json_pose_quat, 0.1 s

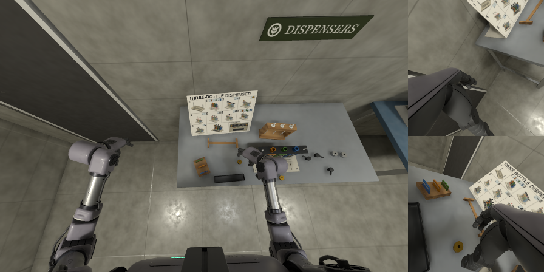R 374 -247 109, 0 0 -100, 77 64 0, 65, tips 15 4 125, 24 82 126, 5 86 125, -11 40 66, -27 38 59. L 394 404 240, -22 22 -95, -92 26 28, 96, tips 15 12 123, 26 -105 124, 5 -106 125, -16 -106 122, -40 -102 103. Base. Camera 216 -1 916, 36 -1 -93, -3 -100 0
{"right": {"position": [0.374, -0.247, 0.109], "rotation": [0.003, -0.426, -0.905, -0.001], "gripper": 0.065, "thumb": [0.015, 0.004, 0.125], "index": [0.024, 0.082, 0.126], "middle": [0.005, 0.086, 0.125], "ring": [-0.011, 0.040, 0.066], "little": [-0.027, 0.038, 0.059]}, "left": {"position": [0.394, 0.404, 0.240], "rotation": [0.023, 0.587, -0.794, -0.158], "gripper": 0.096, "thumb": [0.015, 0.012, 0.123], "index": [0.026, -0.105, 0.124], "middle": [0.005, -0.106, 0.125], "ring": [-0.016, -0.106, 0.122], "little": [-0.040, -0.102, 0.103]}, "base": [0.000, 0.000, 0.000]}

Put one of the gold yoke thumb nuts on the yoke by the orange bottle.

{"right": {"position": [0.373, -0.243, 0.065], "rotation": [0.003, -0.422, -0.907, -0.001], "gripper": 0.054, "thumb": [0.015, 0.010, 0.124], "index": [0.023, 0.078, 0.126], "middle": [0.005, 0.078, 0.125], "little": [-0.027, 0.038, 0.060]}, "left": {"rotation": [0.024, 0.587, -0.794, -0.158]}}
